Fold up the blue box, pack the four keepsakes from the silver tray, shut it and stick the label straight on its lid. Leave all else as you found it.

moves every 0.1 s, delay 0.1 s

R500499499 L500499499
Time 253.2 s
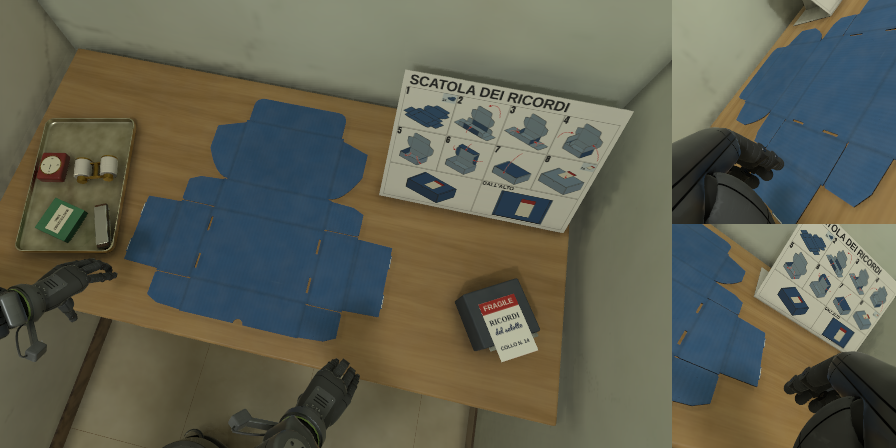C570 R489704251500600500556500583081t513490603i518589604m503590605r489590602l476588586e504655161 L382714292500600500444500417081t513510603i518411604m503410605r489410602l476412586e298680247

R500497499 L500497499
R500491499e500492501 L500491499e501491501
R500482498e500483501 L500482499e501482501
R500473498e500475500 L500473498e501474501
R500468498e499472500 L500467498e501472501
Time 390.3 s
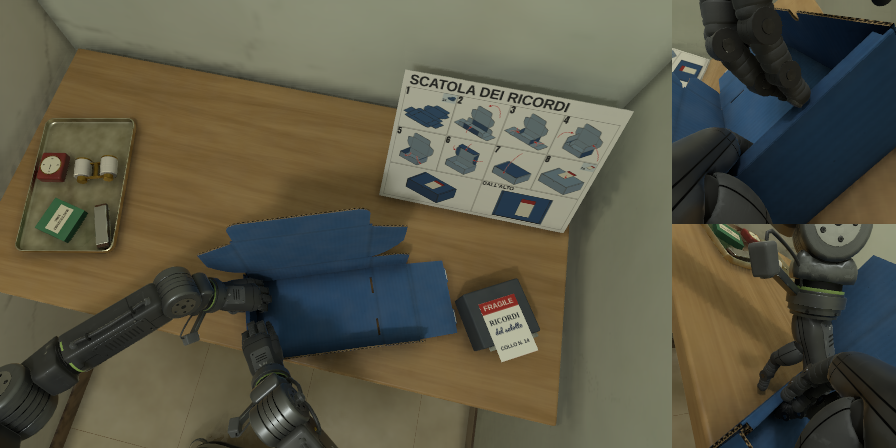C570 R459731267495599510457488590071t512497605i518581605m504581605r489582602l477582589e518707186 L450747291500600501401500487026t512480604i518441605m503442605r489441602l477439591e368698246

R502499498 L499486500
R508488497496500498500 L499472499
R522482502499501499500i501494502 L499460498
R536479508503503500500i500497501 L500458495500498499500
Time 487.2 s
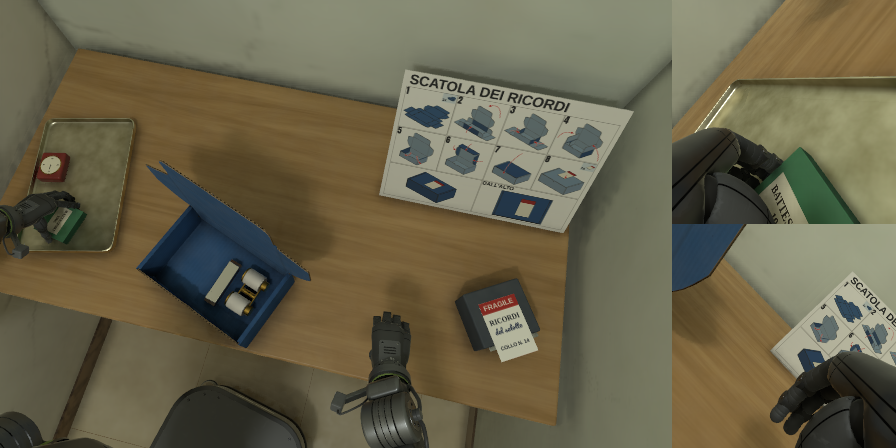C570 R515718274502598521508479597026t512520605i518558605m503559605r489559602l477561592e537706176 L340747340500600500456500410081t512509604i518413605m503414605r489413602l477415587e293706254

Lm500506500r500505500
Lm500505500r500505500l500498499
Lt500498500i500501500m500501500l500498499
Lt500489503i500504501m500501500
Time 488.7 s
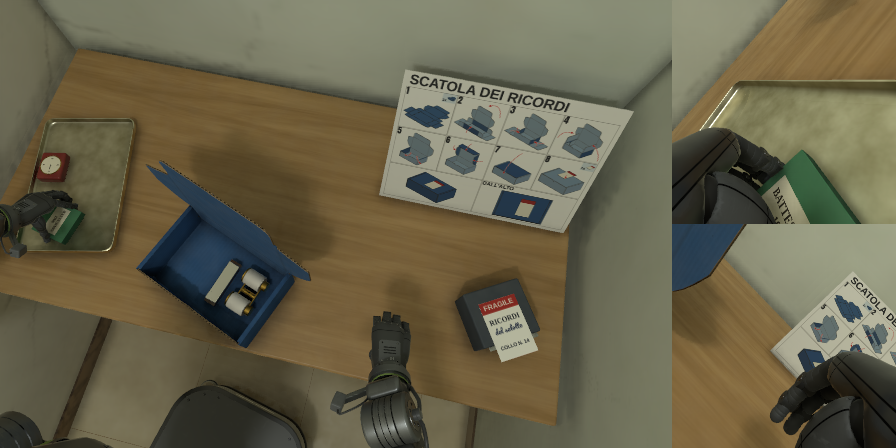C570 R514718274502598521508479597026t512520605i518558605m503559605r489559602l477561592e537706176 L340745340500600500456500410079t513510603i518417606m503420605r489420602l477411585e293707254

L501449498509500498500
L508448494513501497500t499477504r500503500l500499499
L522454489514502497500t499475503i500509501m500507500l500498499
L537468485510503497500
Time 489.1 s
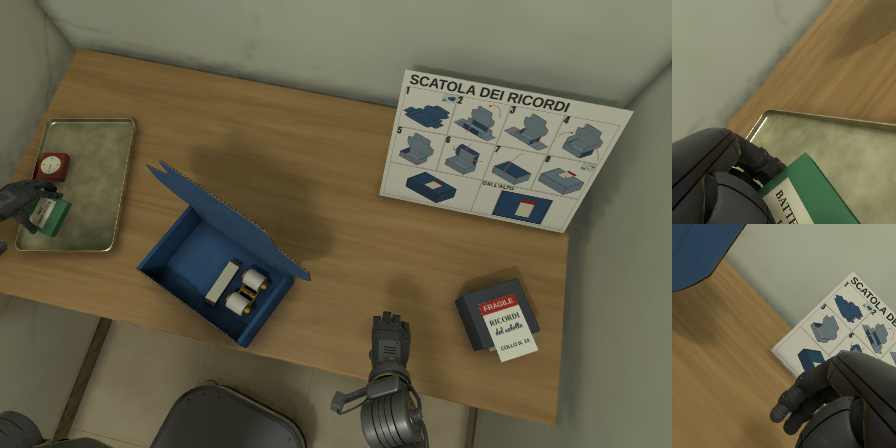C570 R514718274502598521508479597026t512520605i518558605m503559605r489559602l477561592e537706176 L341728339502599511456511411063t512498606i517423607m503423605r490421602l477412585e293708253

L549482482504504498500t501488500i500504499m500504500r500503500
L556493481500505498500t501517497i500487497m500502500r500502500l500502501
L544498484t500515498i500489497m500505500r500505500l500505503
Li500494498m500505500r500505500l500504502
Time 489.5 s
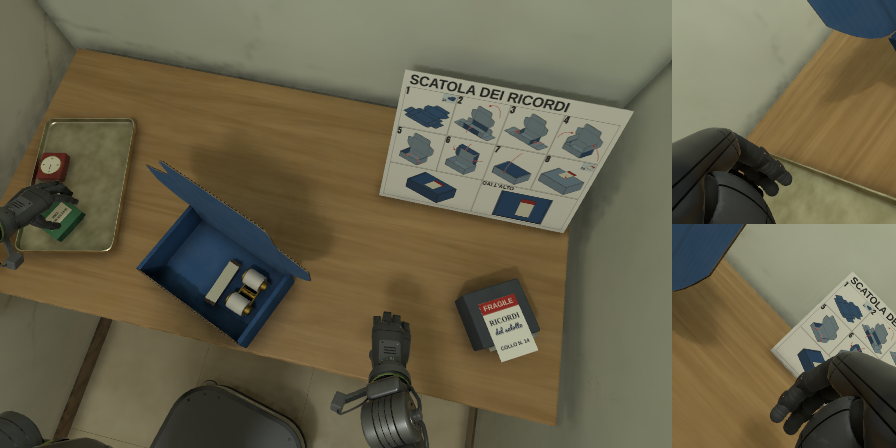C570 R515718274502598521509479597026t512520605i518558605m503559605r489559602l477561592e537706176 L358722334505599516452517414053t513491606i517423607m503428605r490424602l477412585e294705255

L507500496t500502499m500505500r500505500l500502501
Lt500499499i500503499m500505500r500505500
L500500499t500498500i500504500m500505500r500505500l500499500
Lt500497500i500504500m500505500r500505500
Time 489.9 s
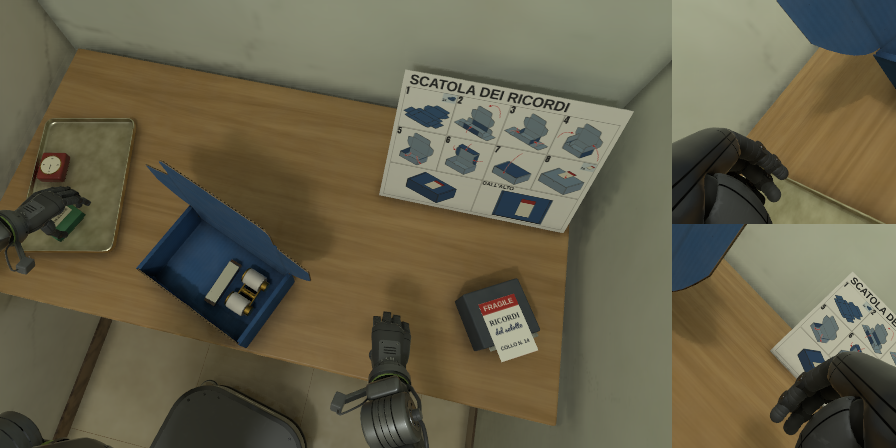C570 R514718274502598521508479597026t512520605i518558605m503559605r489559602l477561592e537706176 L362722332506599516452517414057t512497605i517422605m503434605r490431602l477415587e294704257

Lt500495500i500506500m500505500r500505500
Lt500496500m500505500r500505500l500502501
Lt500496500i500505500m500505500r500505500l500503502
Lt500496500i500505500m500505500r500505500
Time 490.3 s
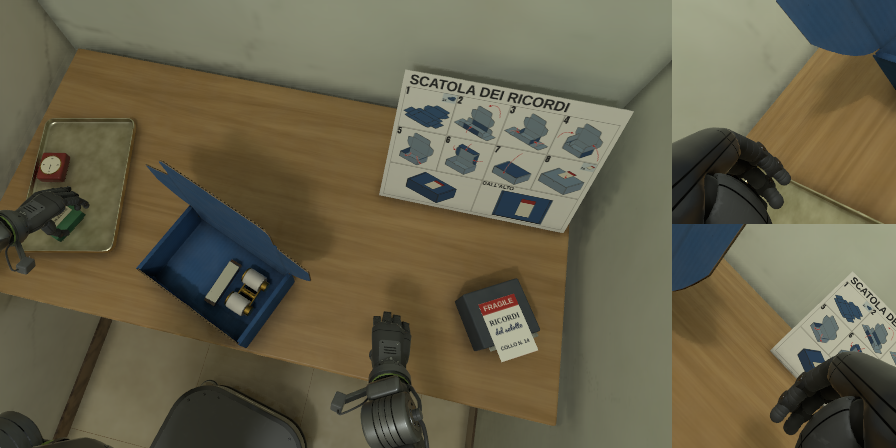C570 R515718274502598521508479597026t512520605i518558605m503559605r489559602l477561592e537706176 L362722332506599516452516414046t512493605i517428605m503441605r490437602l477415587e294704257

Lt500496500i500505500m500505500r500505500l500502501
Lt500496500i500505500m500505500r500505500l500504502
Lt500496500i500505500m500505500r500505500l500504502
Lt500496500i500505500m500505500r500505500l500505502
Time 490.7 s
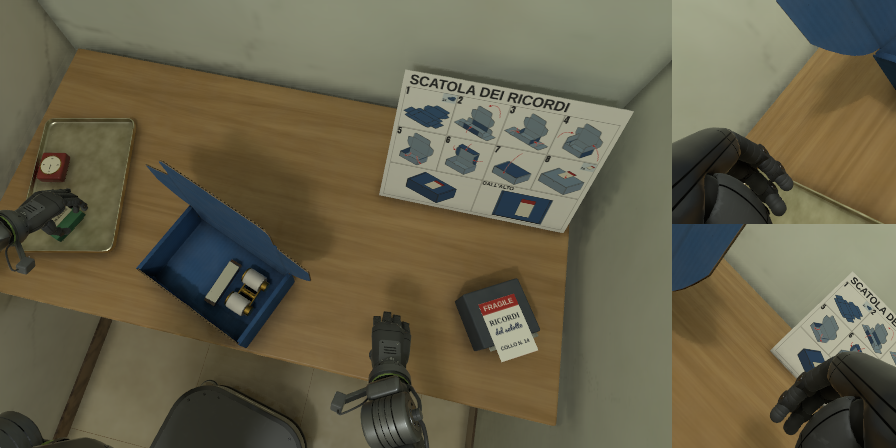C570 R515718274502598521508479597026t512520605i518558605m503559605r489559602l477561592e537706176 L362722332506599516452516414036t513488605i517434605m503447605r490443602l477419590e294704257

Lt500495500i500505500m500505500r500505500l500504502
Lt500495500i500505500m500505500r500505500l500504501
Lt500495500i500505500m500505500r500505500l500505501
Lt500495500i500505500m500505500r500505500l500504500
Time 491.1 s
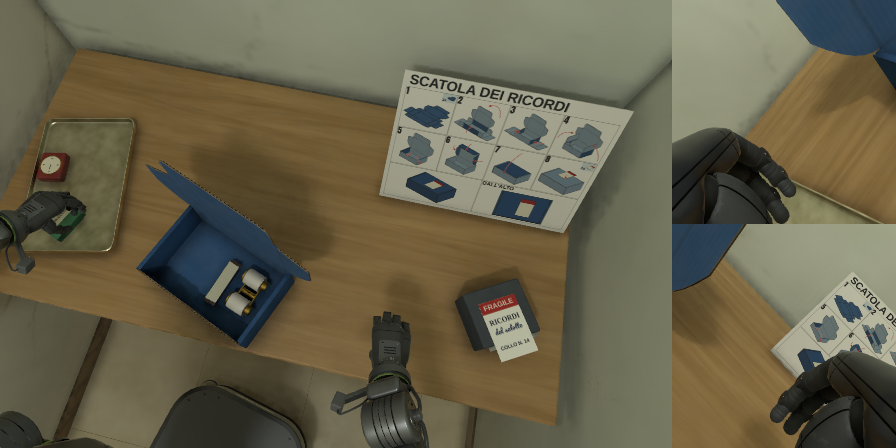C570 R515718274502598521508479597026t512520605i518558605m503559605r489559602l477561592e537706176 L362722332506599516452516414024t513483605i517440605m503453605r490449602l477426592e294704257

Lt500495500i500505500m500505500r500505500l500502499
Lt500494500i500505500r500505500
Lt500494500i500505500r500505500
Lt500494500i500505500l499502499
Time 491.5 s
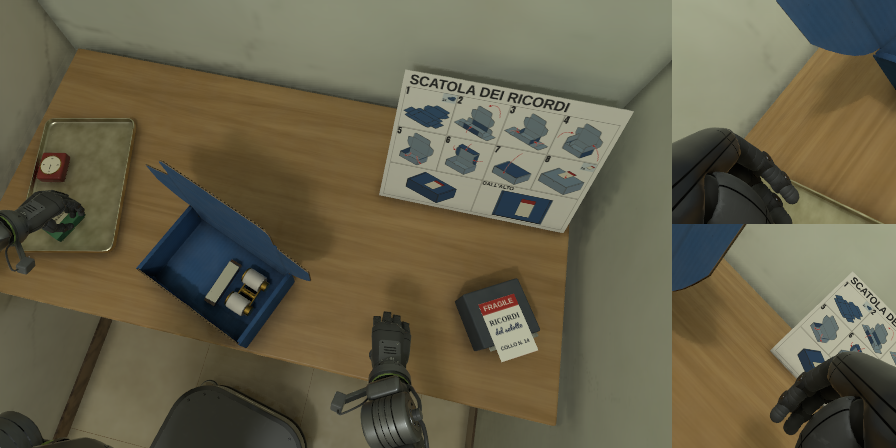C570 R515718274502598521508479597026t512520605i518558605m503559605r489559602l477561592e537706176 L362722332506599516452516414012t513477605i517446605m503458605r490455603l477431592e294704257

Lt500494500i500505500l500505500
Lt500494500i500505500l500505500
Lt500501500i500497500m500489501r500490500l500512500
Lt500509500i500492500m500486501r500485501l500505500
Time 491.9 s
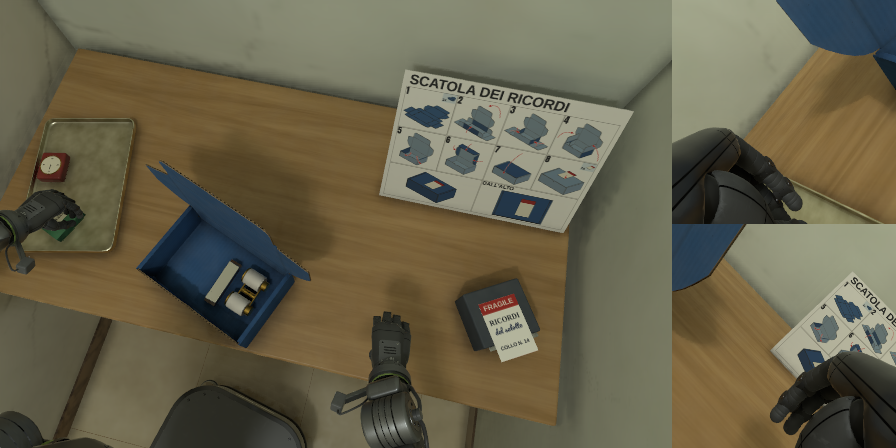C570 R515718274502598521508479597026t512520605i518558605m503559605r489559602l477561592e537706176 L362722332506599516452516414002t513470605i517452606m503458605r490458602l477435592e294704257

Lt500514500i500486500m500483501r500483501l500497500
Lt500518500i500484500m500484500r500485500l500489500
Lt500518499i500482500m500484499r500484499l500484499
Lt500519500i500481500m500483500r500481499l500484497
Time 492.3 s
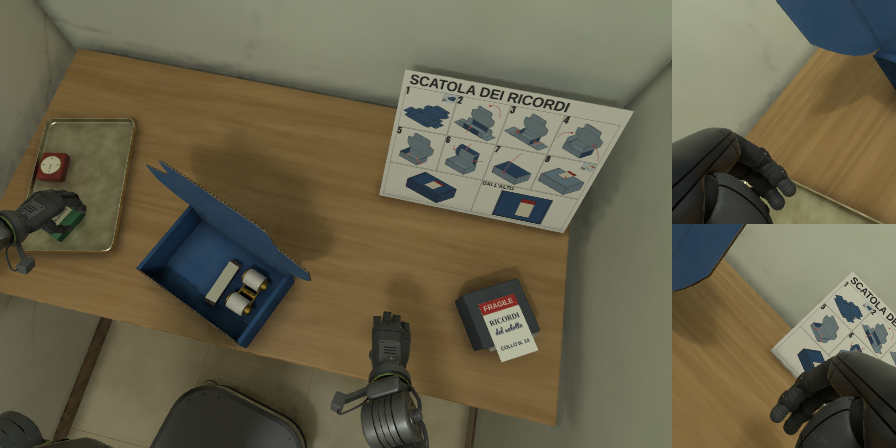C570 R515718274502598521508479597026t512520605i518558605m503559605r489559602l477561592e537706176 L362722332506599516452517414036t513486605i517436606m503438606r490438603l477433592e294704257

Lt500519499i500484500m500480499r500484500l500485495
Lt500516498i500482497m500479498r500483499l501490496
Lt500515495i500486495m500482496r500482495l500486492
Lt500514493i500483491m500482492r500481493l499484489
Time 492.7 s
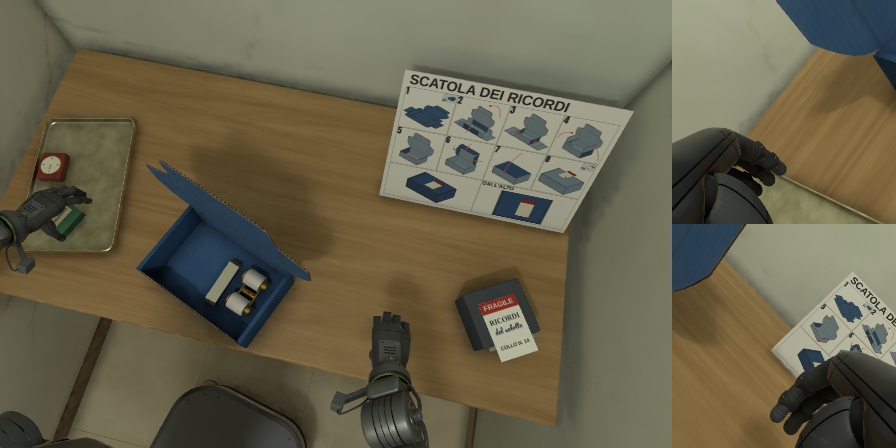C570 R515718274502598521508479597026t512520605i518558605m503559605r489559602l477561592e537706176 L362722332506599516452516414081t513508604i517413604m503413605r490416602l477415587e294704257

Lt500518490i500481488m500481488r500479489l498484487
Lt499516489i500486491m500486491r500486492
Lt500511492i500490493
L494501501500501500500t500499501i500507505m500508506r500508506l501507507
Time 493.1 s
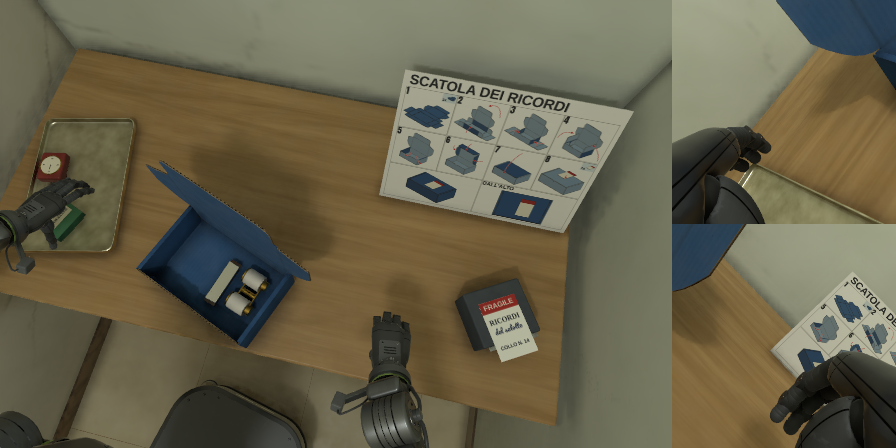C570 R515718274502598521508479597026t512520605i518558605m503559605r489559602l477561592e537706176 L362722332506599516452516414081t512528593i517394593m503393594r490394592l475398574e294704257

L482503506498503500500t500489508i500511509m500512509r500513508l501509509
L471506510497504501500i500512508m500512508r500512508l501510509
L464507512496505501500t500491505i500506504m500505504l501505504
L462508512496505501500t500494503i500505503m500504502
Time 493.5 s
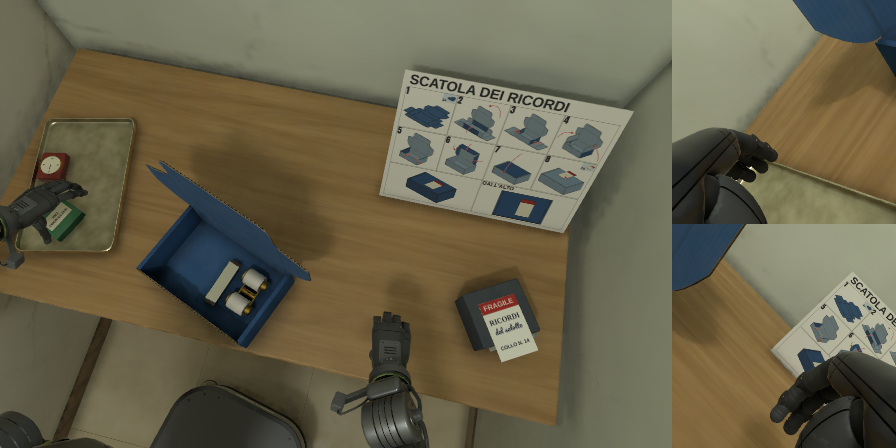C570 R515718274502598521508479597026t512520605i518558605m503559605r489559602l477561592e537706176 L355724335506599513449514415081t512520599i517404600m503404602r490405600l476407582e294705256

L462508513496506501500t500495502m500502501
L465511512496505501500t500501499i500505502m500503501l500501500
L470517511495505502500t500506497i500502500m500501500
L478524508493503502500t500499501
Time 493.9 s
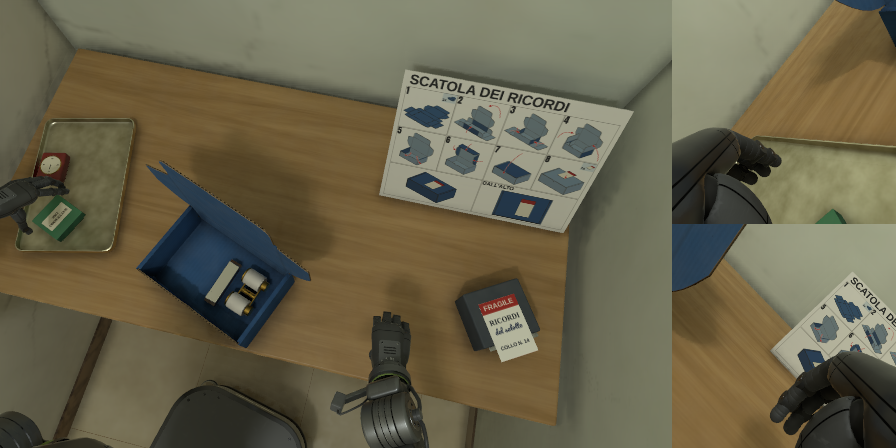C570 R515718274502598521508479597026t512520605i518558605m503559605r489559602l477561592e537706176 L343727339506600507443509418081t512516600i517409603m503407604r490406600l477409584e293705254

L487529505492502502500t500495502i500501500
L494531502493501502500t500498501i500499500m500499500
L498530500495500502500t500499500
L499527499496500501500e502503503
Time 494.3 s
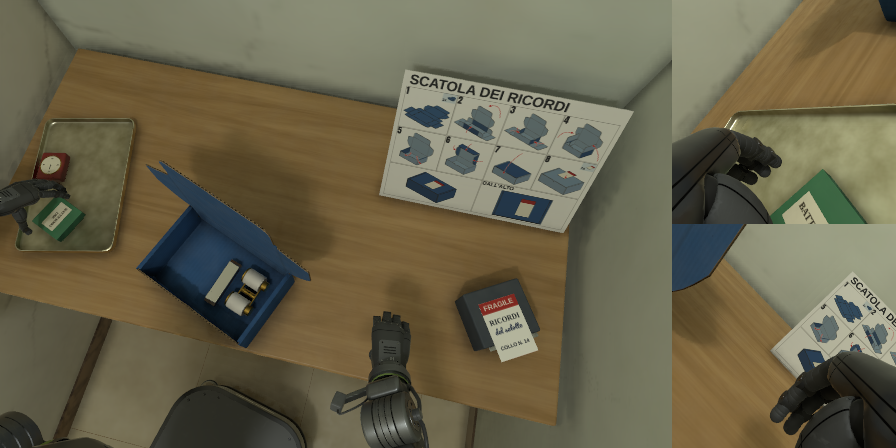C570 R515718274502598521508479597026t512520605i518558605m503559605r489559602l477561592e537706176 L338737341504600498440501420081t512515601i517408603m503407603r490406601l476409583e294704256

L500523499
L500518500
L500515499
L500511499
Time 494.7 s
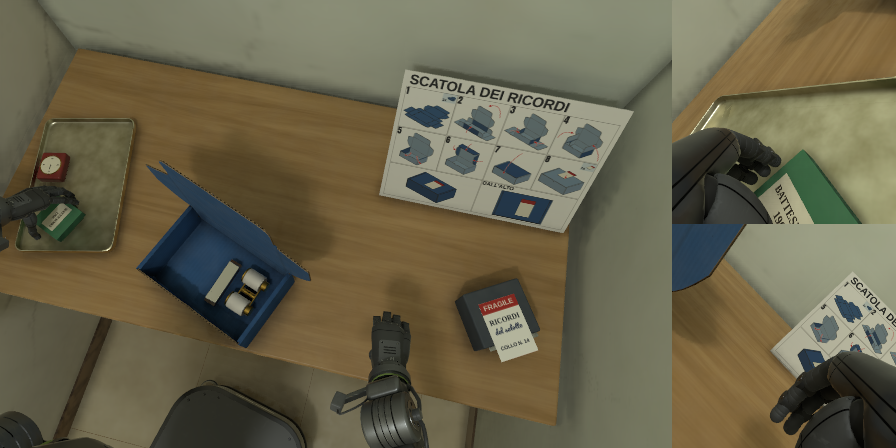C570 R514718274502598521508479597026t512520605i518558605m503559605r489559602l477561592e537706176 L338745341504600495441498420081t512514601i517407602m503407603r490406601l476409583e294705256

hold
hold
hold
L500501500502501499500t500498501i500503501m500503501r500503501l500502502
L500501502504502499500t500496503i500505503m500505502r500506502l500504503
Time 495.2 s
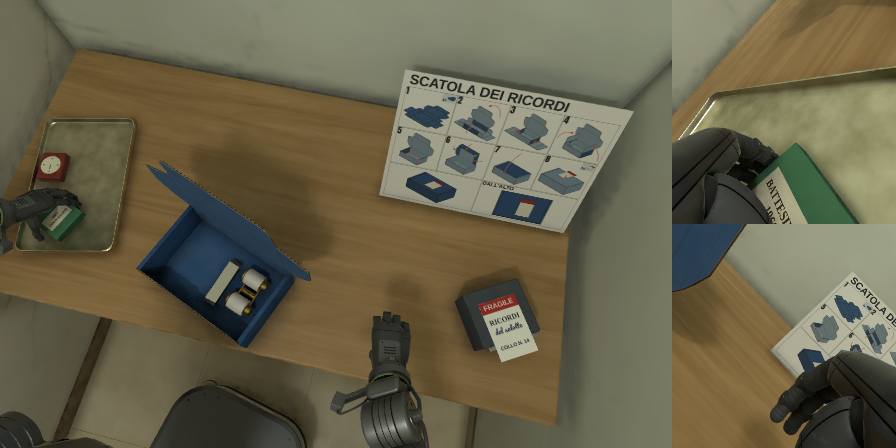C570 R515718274502598521508479597026t512520605i518558605m503559605r489559602l477561592e537706176 L338748341504600495441498420081t512514601i517407602m503407603r490406601l476409583e294705256

L500502502l500504503
L500502501502501499500t500495502m500505501r500504501l500503502
Lt500493502i501500500m500504500r500505500
Lt500497501i500497499l500501501
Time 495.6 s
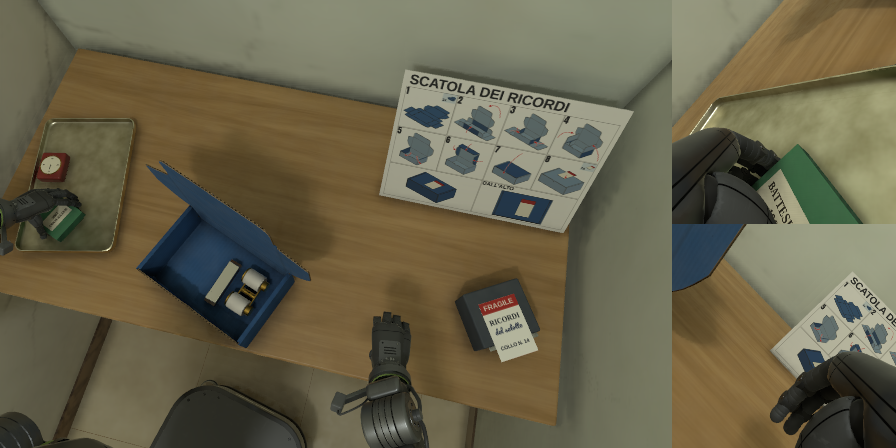C570 R515718274502598521508479597026t512520605i518558605m503559605r489559602l477561592e537706176 L338748342505600499439502421081t512511603i517412604m504410605r490412602l476413586e294705256

L499501499500500500500t500501500m500506501r500504500l500501501
Lm500507501r500505500
Ll500503502
Lr500499500
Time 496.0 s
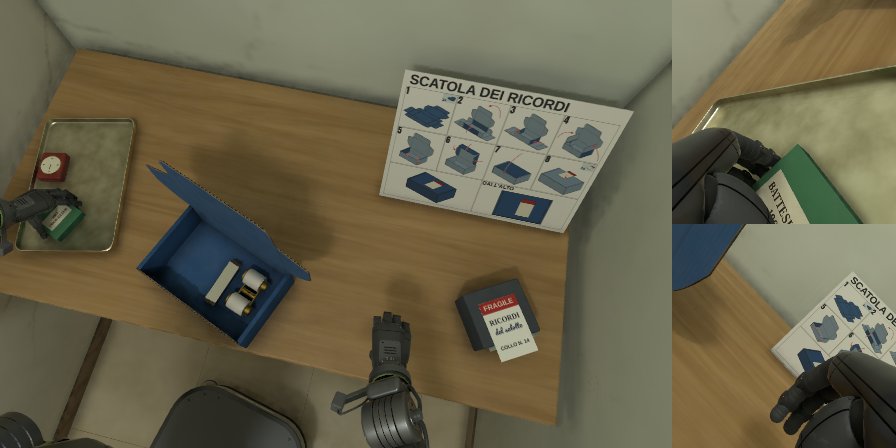C570 R515718274502598521509479597026t512520605i518558605m503559605r489559602l477561592e537706176 L338748342505600500439503421081t513511603i517409603m504414605r490418602l476414587e294706255

L500499499m500506500l500503502
L500494499r500499500l500504502
L504479498m500506500l500504502
L511464495t500495502i500502501m500500501l501500500
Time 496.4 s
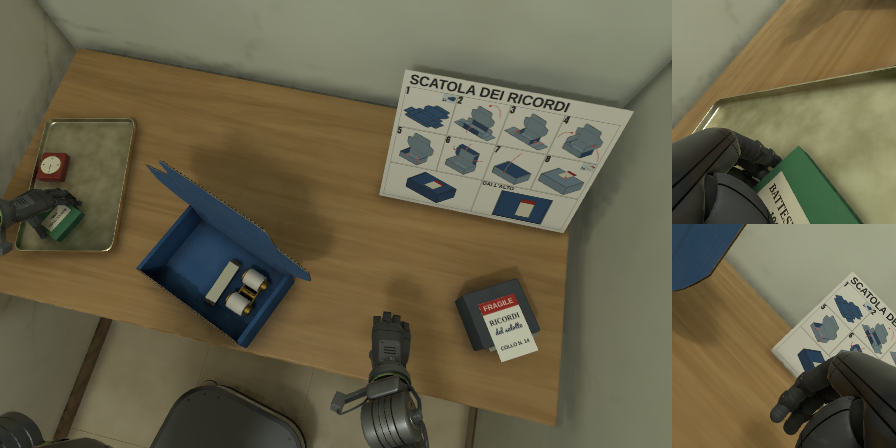C570 R514718274502598521508479597026t512520605i518558605m503559605r489559602l477561592e537706176 L338747342505600499439503421081t513512603i517409603m504418605r490417602l476419590e294706255

L528462490t500490503i500505502m500501501r500501500l500498499
L544469485500501500500t500486503i500508502m500502500r500502500l500498499
L555477482t500488503i500507503m500504500l500501500
L559480480t500500499i500501500r500504500l500504502
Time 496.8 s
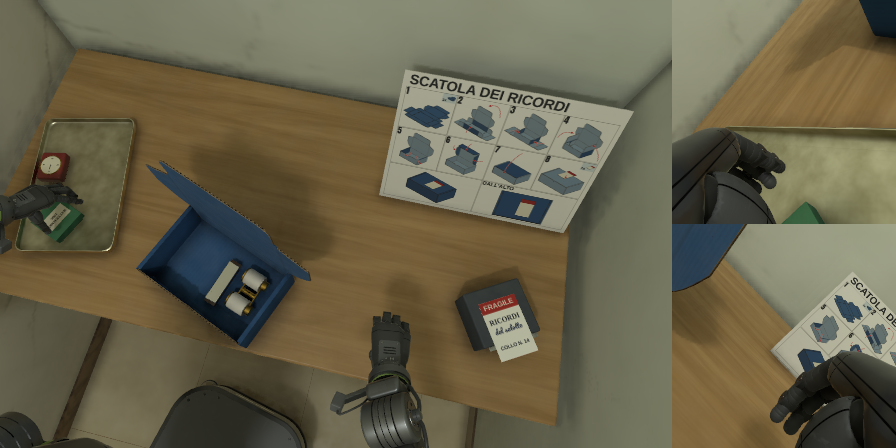C570 R514718274502598521508479597026t512520605i518558605m503559605r489559602l477561592e537706176 L348736339505600499439503421070t513500606i517416606m504421605r490418602l477420590e294704257

L560481480t500503498i500504500m500505500r500505500l500506502
L560482479t500503498m500505500r500505500l500505501
L560483479t500499499m500505500r500505500l500506500
L560485479500501499500t500496500i500503500m500505500r500505500l500504500
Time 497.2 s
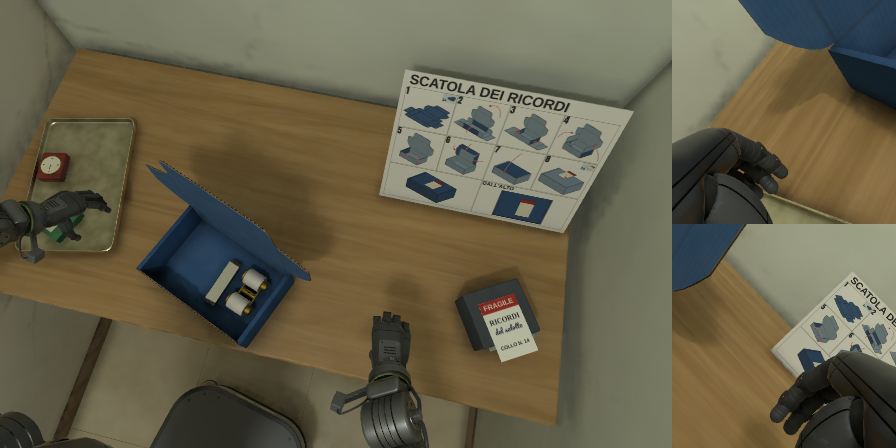C570 R515718274502598521509479597026t512520605i518558605m503559605r489559602l477561592e537706176 L369729332505600499438502421065t513501604i517420606m504426605r490424602l477427592e297699264

L561488479t500495500i500503500m500505500r500505500l500504500e524476531
L562492479t500495500i500503500m500505500r500505500l500505500e528473533
L562496479t500495500i500503500m500505500r500505500e531471533
L561498479500501500500t500495500i500503500m500505500r500505500l500504500
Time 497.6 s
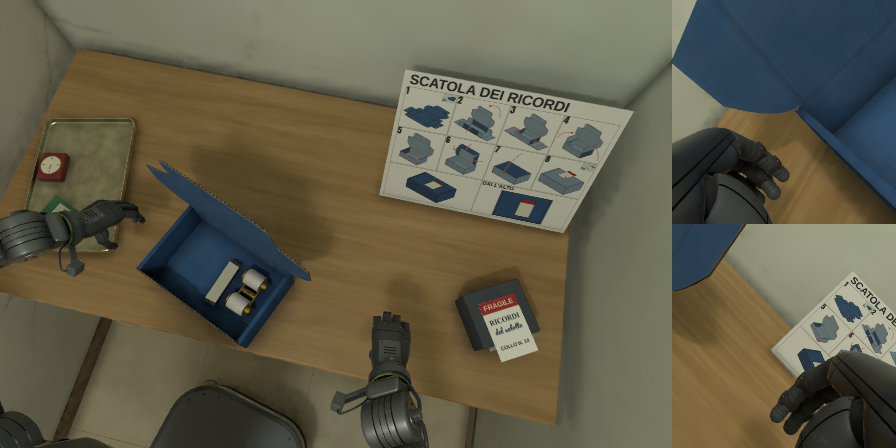C570 R515718274502598521509479597026t512520605i518558605m503559605r489559602l477561592e537706176 L390726325505600499438502422055t513495604i517424606m504432605r490430602l477433592e304692274

L562500479t500495500i500503500m500505500r500505500l500505500
L560502480t500495500i500503500m500505500r500505500l500505500
L554512482500501499500t500495500i500503500m500505500r500505500l500505500
L544523485t500495500i500503500m500505500r500505500l500505500e538491523
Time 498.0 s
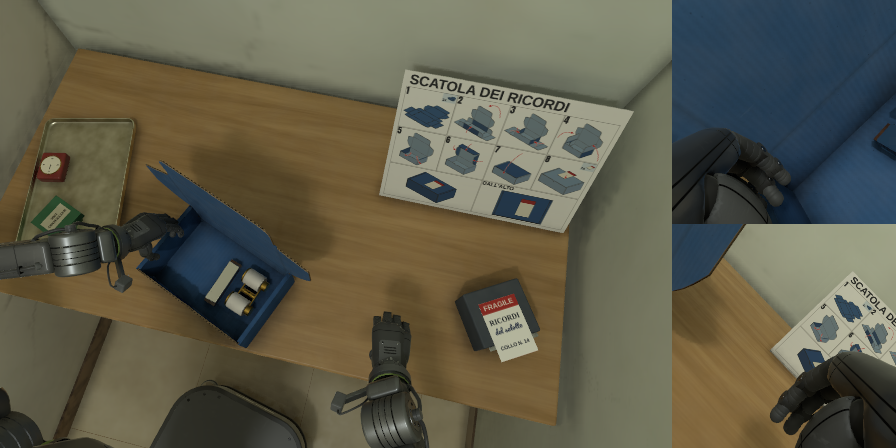C570 R515718274502598521509479597026t512520605i518558605m503559605r489559602l477561592e537706176 L412726319504600499437502422044t513490604i517427606m504438605r490436602l477439592e318682286

L527538490t500495500i500503500m500505500r500505500l500505500
L512548495t500495500i500503500m500505500r500505500l500505500
L502549498t500495500i500503500m500505500r500505500l500505500
L498542499t500495500i501504500m499505500r500505500l500505500
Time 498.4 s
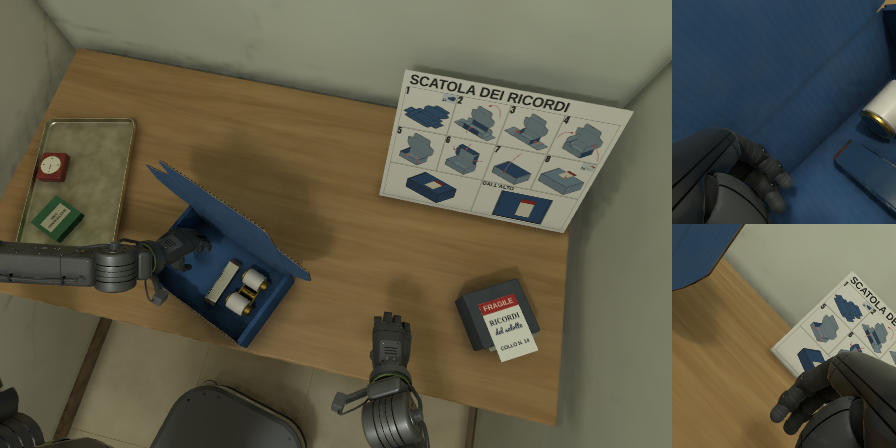C570 R515718274502598521509479597026t512520605i518558605m503559605r489559602l477561592e537706176 L421739316504600499437502423033t513484604i517431606m504444606r490442602l477445592e329682293

L498527499t500495500i501505500m499506500r500505500l500505500
L499514499t500495500i500505500m500506500r499505500l500505500
L499505500t500495500i500506500m500506500r499505500l500505500
Lt500495500i500506500m500506500r500505500l500505500
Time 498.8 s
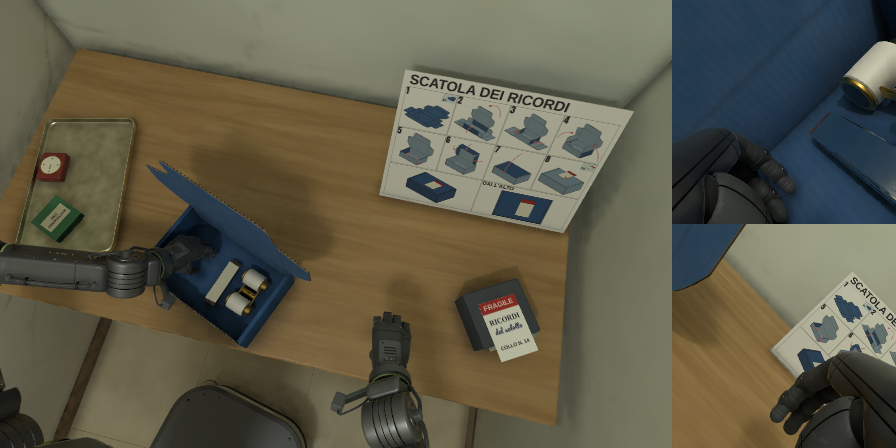C570 R515718274502598521508479597026t512520605i518558605m503559605r489559602l477561592e537706176 L421748316505600499437503423023t513479605i518437606m503451606r489448602l477451592e330687295

Lt500494500i500507500m500506500r500505500l500504500
Lt500493500i500507500r500505500
Lt500492499i500507499r500505500
L499501501t500497499i500502500m500491500r500494500l500494500
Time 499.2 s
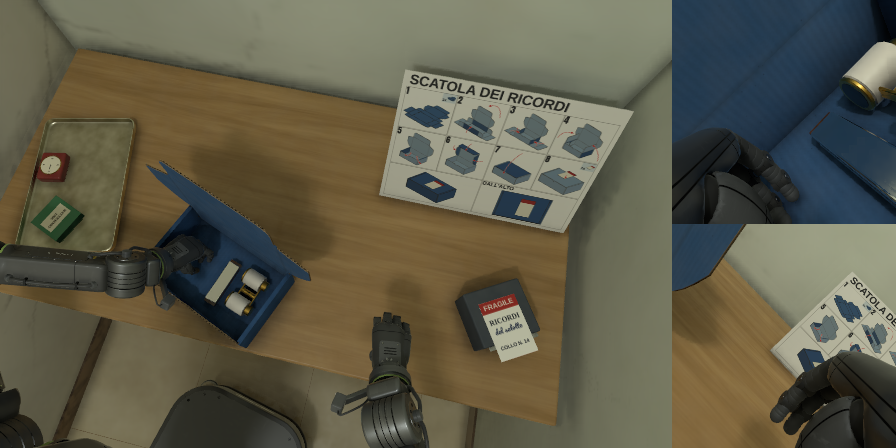C570 R515718274502598521508479597026t512520605i518558605m503559605r489559602l477561592e537706176 L421748316505600499437502423014t513478605i518445606m503458606r489454602l476456592e330687295

L499486501t500503499i500495500m500484500r500486500l500485500
L499468501501500499500t500510499i500488500m500481500r500481500l500480500e497486495
L498450500503500496500t500516500i500484500m500482500r500482500l500480500e489481490
L493443499505500493500t500518500i500482500m500482500r500481500l500480499e480483485
